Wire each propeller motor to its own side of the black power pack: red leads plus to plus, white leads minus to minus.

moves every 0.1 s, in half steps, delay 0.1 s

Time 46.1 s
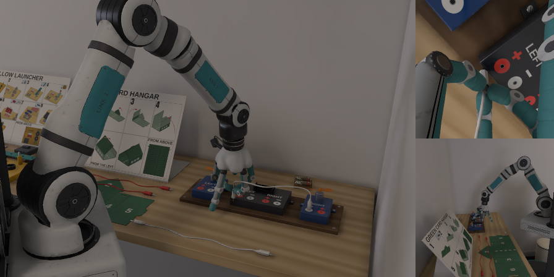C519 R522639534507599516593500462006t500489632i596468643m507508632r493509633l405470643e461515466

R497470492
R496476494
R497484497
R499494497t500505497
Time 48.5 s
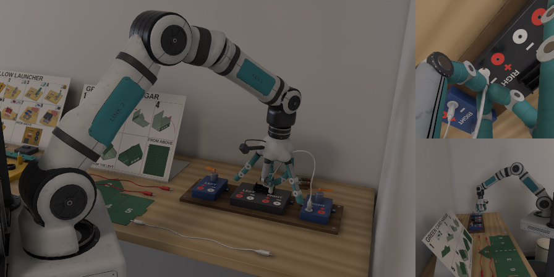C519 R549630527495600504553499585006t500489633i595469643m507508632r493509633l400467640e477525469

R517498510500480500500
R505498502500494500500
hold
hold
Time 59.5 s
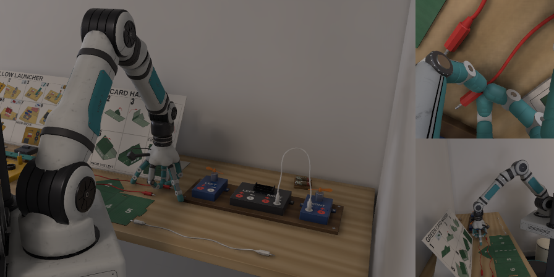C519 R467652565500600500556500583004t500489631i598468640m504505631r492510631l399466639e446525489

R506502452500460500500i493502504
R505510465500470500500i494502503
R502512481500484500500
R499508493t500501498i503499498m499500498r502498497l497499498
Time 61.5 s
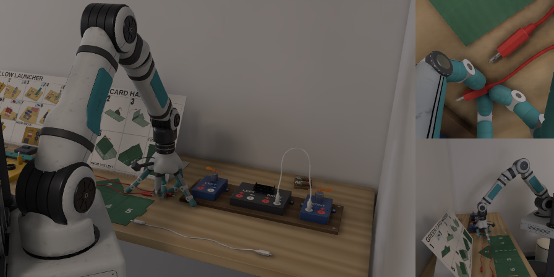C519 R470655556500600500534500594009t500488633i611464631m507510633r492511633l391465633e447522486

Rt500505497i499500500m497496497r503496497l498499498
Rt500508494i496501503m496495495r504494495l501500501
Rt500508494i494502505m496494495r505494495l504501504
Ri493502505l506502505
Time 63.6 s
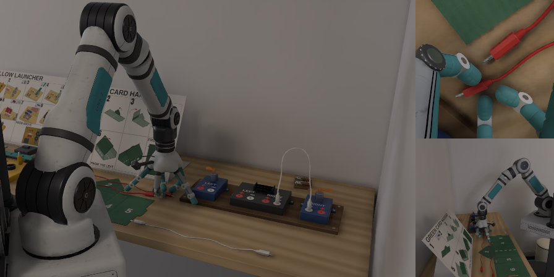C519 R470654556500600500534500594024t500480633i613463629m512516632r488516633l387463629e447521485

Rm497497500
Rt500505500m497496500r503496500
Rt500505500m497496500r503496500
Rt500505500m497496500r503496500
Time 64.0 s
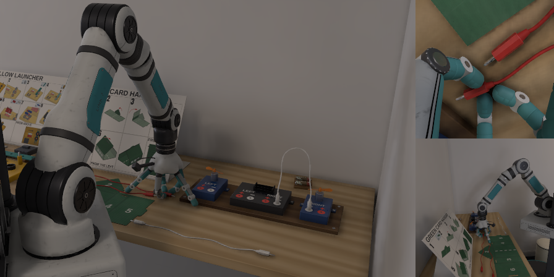C519 R470655556500600500534500594015t500485633i613463629m510513632r491513633l387463629e448522486

Rt500505500m497496500r503496500
Rt500501499m500499499r501499499
Rt500504497i499500501m498497497r502497497l502501502
Rt500506495i496501504m497496496r504495495l506502505
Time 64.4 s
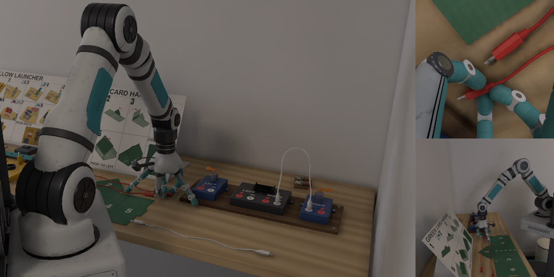C519 R470655556500600500534500594009t500488634i613463629m508511634r492511634l387463629e448522485

Rt500508494i494502506m496494495r504494495
Ri493502506l506502505
Ri493503506l506502505
Ri491503507l506502505
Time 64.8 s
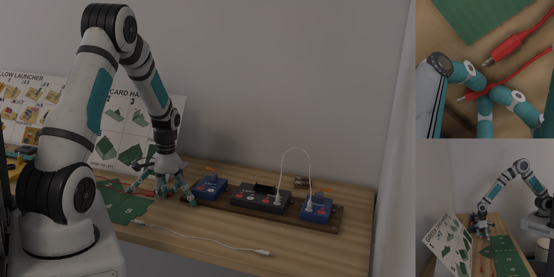C519 R470655556499600500534500594008t500489633i610464632m507510632r493511633l392465633e448522485

Rl506502505
hold
Ri494502505l506502504
R501500498
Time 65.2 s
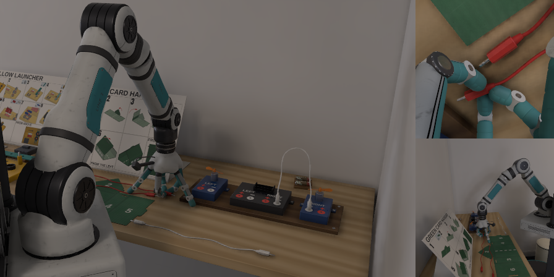C519 R470654556499600500534500594008t500489633i606466636m507510632r493511633l395466636e448522485

R501498498l506502504
R498486499503500497500l506502504
R496468500508500497500i495502504l506502504
R488442501515500496500l507502504
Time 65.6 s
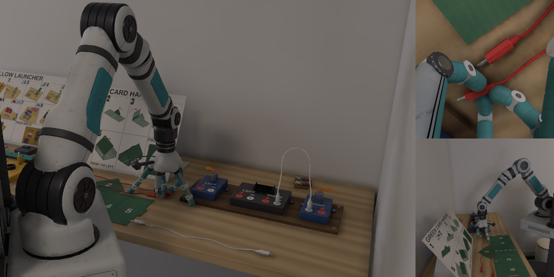C519 R470653556499600500534500594008t500489633i603467638m507510632r493511633l399467638e447521485

R480416504523500493500l507502504
R473394507532500493500t500505497m498497498r503496497l507502504
R468382507536500492500l506502503
R468378507539500491500
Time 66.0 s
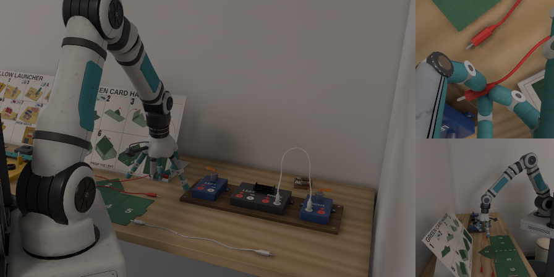C519 R466637558503599516534483593008t500489633i600468640m507510632r493511633l407470643e442512471

R470378504539500491500t500505496m497496497
R477388487535500492500
R490406465527500493500
R508428438517500492500
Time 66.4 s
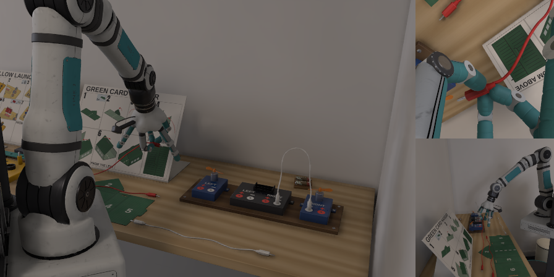C519 R460612559510590543532457584008t500489633i600468640m507510633r493511633l411471645e434504446

R529448417508502493500
R553466408500502491500
R575480413495504491500t500506496m497495496r503494496
R594490424492504490500t500507495r504494495
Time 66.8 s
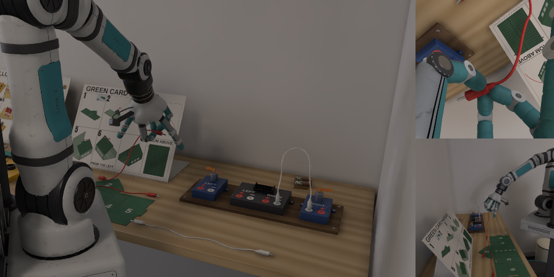C519 R466600544515585550530448580008t500489633i600468640m507510633r493511633l411471645e428504424

R609496435490504489500m496495496
R617498441487504490500
R621500443487506490500
R622500444488506488500
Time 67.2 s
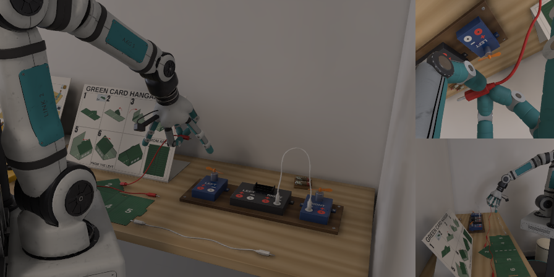C519 R487598529522587544528451583008t500489633i600468640m507510632r493511633l411471645e423505422

R622500444490504489500
R622500444490504489500
R623500442488506488500
R621502443488506488500
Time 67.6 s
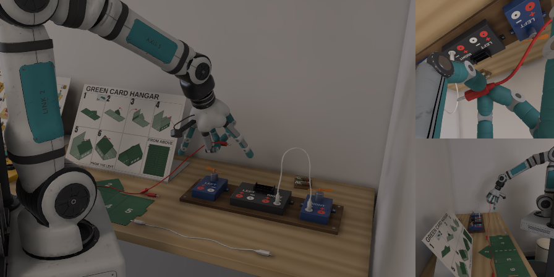C519 R513598517530588537527455585008t500489633i600468640m507510632r493511633l411471645e426504429

R621502443488504488500
R596500454492504490500
R549500474
hold
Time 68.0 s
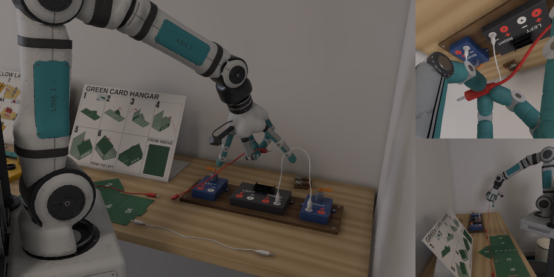C519 R536598506537588530526459588008t500489633i600468640m507510632r493511633l411471645e434503436

Rt500506496r503494496
Rt500505496m498496497r503495496
hold
R501500498
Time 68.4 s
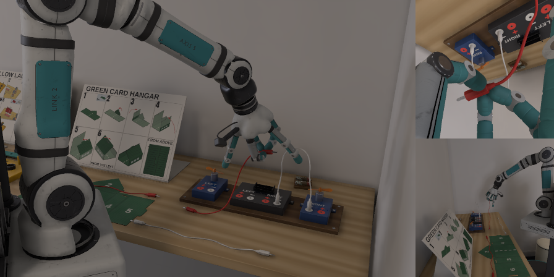C519 R538598506538588529526459588008t500489633i600468640m507510632r492511633l411471645e435503437

Rr503495497
hold
hold
R548500476495502496500
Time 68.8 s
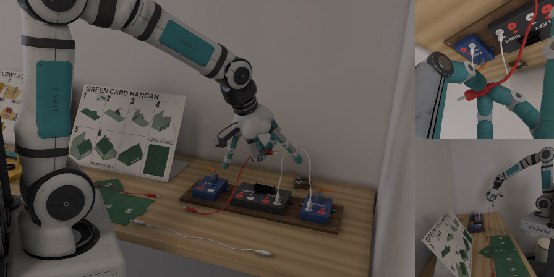C519 R538599506538588529526459588008t500489633i600468640m507510632r493511633l411471645e435503437

R597500452491502491500
R619502442491504491500
R615500445492504490500t500506496m497496497r503495496
R599500451492502490500t500507495m497495496r504494495
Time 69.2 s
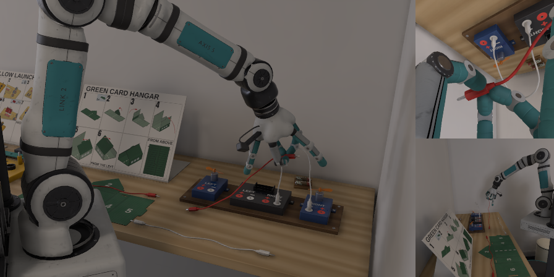C519 R554599498542587524526463589008t500489633i600468640m507510632r493511633l411471645e444505441

R580502459491498491500m496495496
R553512476486488496500
R531524490480478500500
R514538502474466504500
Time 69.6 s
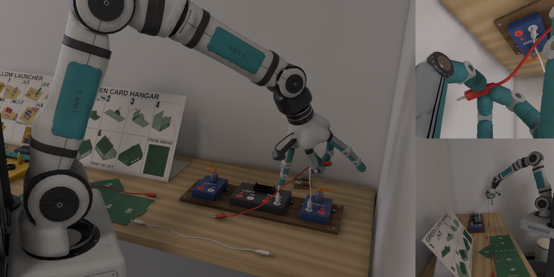C519 R572600490546587519521468592008t500489633i600468640m507510632r493511633l411471645e455507444

R509548509472454509500
R505554513470446513500
R505558513470442513500
R503558512472442514500
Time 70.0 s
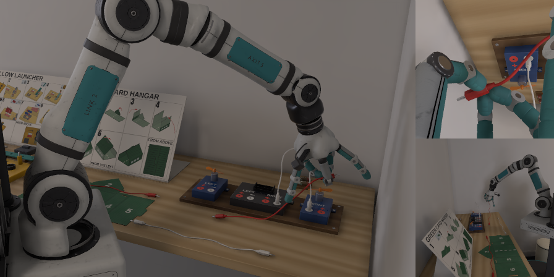C519 R574610492535593514492488599008t500489633i600468640m507510632r493511633l411471645e466512448

R505558513475440515500
R505558513477440516500
R506558511480438515500
R506558511484438517500
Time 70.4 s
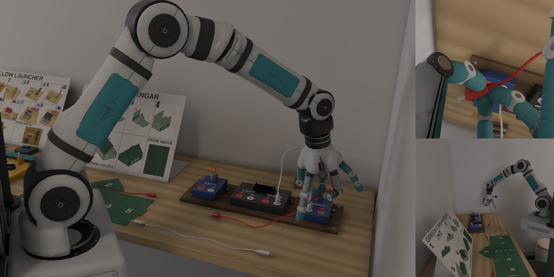C519 R575623495519598507450503587008t500489633i600468640m507510632r493511633l411471645e478519454

R505560513485440518500
R506562516488444517500
R506562516493450515500
R506556516496464509500
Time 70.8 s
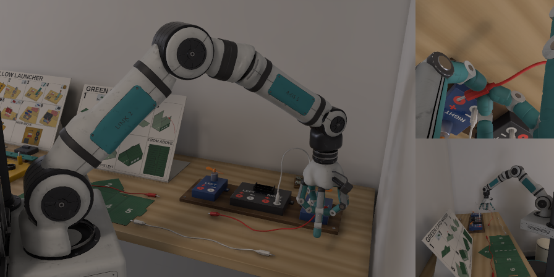C519 R576637498505600501417503556008t500489633i600468640m507510632r493511633l411471645e489530460

R505548518498476504500
R505532518500486500500t500506496m497495497
R505520513t500505496m498496497r503495496
R504508506500498500500
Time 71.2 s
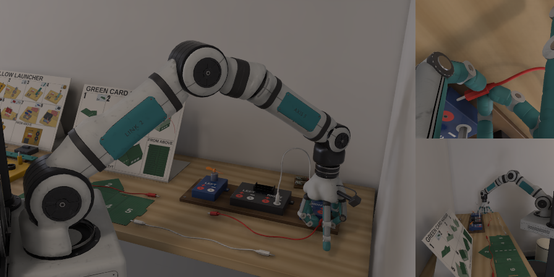C519 R577647502500600500407500538008t500489633i600468640m507510632r493511633l411471645e495538464

hold
hold
hold
hold
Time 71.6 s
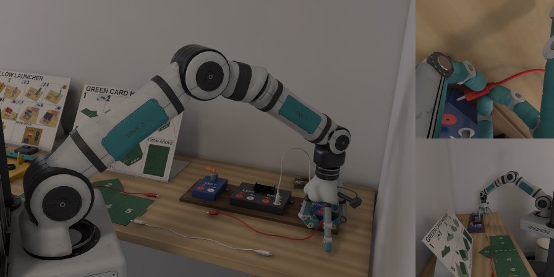C519 R578649503500600500407500537008t500489633i600468640m507510633r493511633l411471645e496540464

hold
R498496499
hold
hold
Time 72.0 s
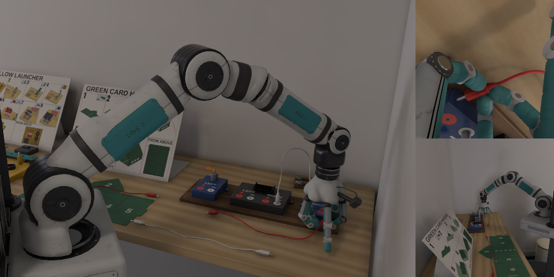C519 R578649503500600500407500537008t500489633i600468640m507510633r493511633l411471645e496540464

hold
R499498497
hold
R501498503
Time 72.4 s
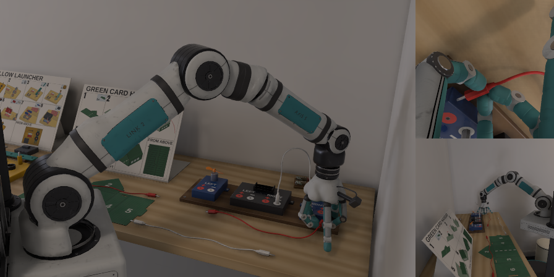C519 R578649503500600500407500537008t500489633i600468640m507510633r493511633l411471645e496540464

R503496508503500499500
R502492505
R499486502
R499482502t500506495m496496496
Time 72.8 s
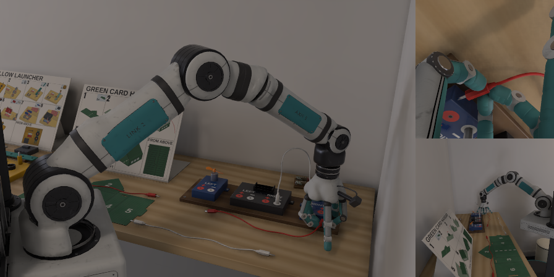C519 R578648504500600501407500537008t500489633i600468640m508510633r493511633l411471645e496540465

R501482503t500507495m496495496r504494495
R501482503
R501482503503498499500
R502482505505498498500
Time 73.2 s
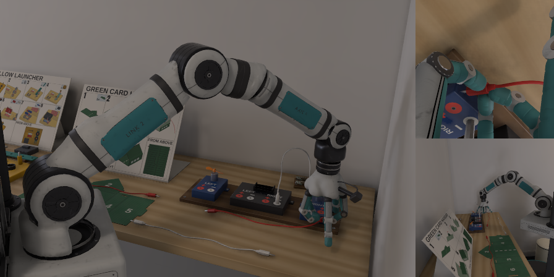C519 R578645504500600500407500537008t500489633i600468640m507510632r493511633l411471645e495539464

R503484508506500496500
R503484508509500495500
R502484510511500494500
R503486508513500495500
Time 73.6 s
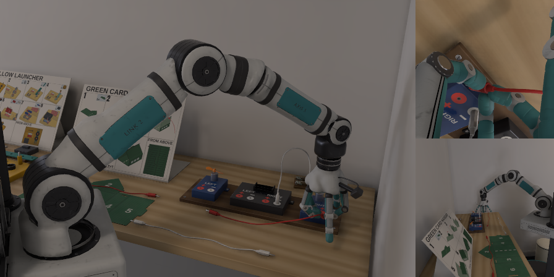C519 R579642506502600505407500537008t500488634i600468640m507510632r494511633l411471645e494537464

R503486508512500497500m497495497
R503490508511500496500r503496497
R504490511509500495500
R505492513508500497500t500506496m498496498r502497498
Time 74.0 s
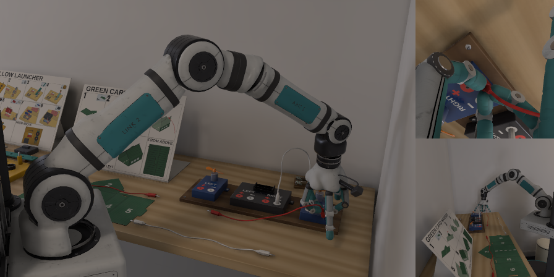C519 R580640509505599513407500537007t500489633i600468640m507510632r494509632l411471645e493535462

R504490511
R500484500t500505496m497495496r502497497
R496474494t500505496m496495496r503496497
R497470492
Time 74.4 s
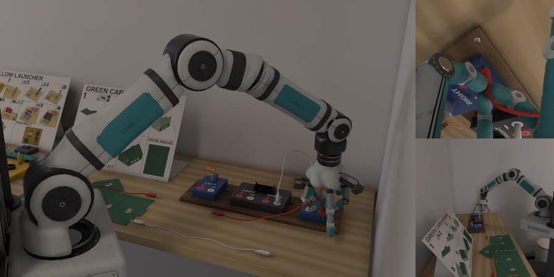C519 R581638511506598516407500537006t500490633i600468640m508510633r494509633l411471645e492534462

R498476495
R500486496
hold
R499498497m496494495r503496496
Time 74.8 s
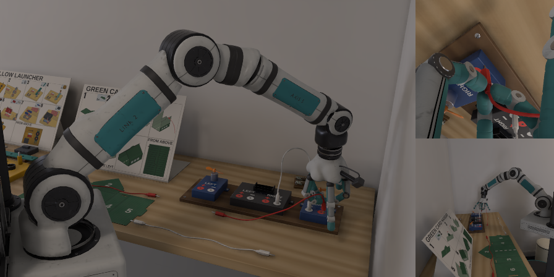C519 R581634510506598516407500537006t500490633i600468640m507510633r494509633l411471645e491532461

Rt500506495
hold
R497496497500502500500t500507494m495493494r504495495l499500500
R495490487502508501500t500511491i501500499m493490491r506492492
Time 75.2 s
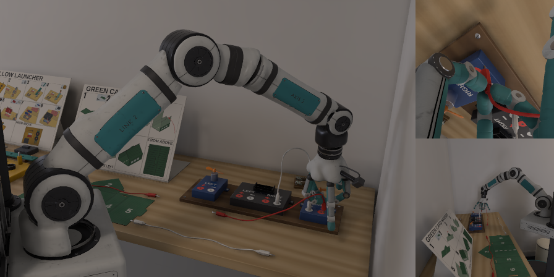C519 R581634510506598516407500537006t500490633i600468640m508510633r494509633l411471645e491532461

R490482474501516503500t500512490m492489490r507491491
R481472454499528506500i500500499l501500500
R474462442499540511500t500513489r507490491
R474458442499552513500m492488489r507490490
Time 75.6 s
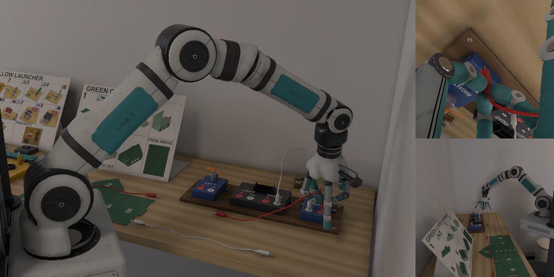C519 R579630505506599516412498548006t500490633i597469642m507510633r494509633l410471645e488529458

R480462456498562514500
R491474485498566514500
R503484512498564514500
R511494534497564512500
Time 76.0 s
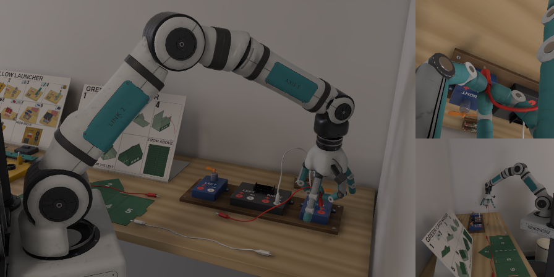C519 R575623496503599513441491580006t500490633i595469643m508510633r494509633l411471645e484524454

R517498545497564512500
R517502549498562510500
R518506548499558508500
R516516547499548508500
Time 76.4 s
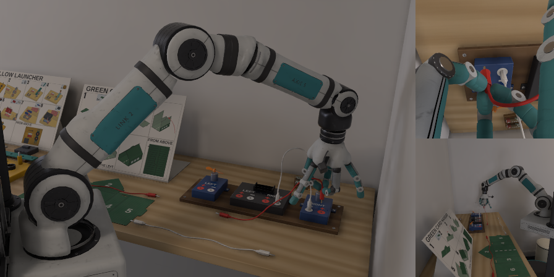C519 R578623505500599510484490598006t500490633i595469643m508510633r494509632l411471645e489530459

R517524545498538505500
R515528540498528504500
R510524531499518502500
R506514516
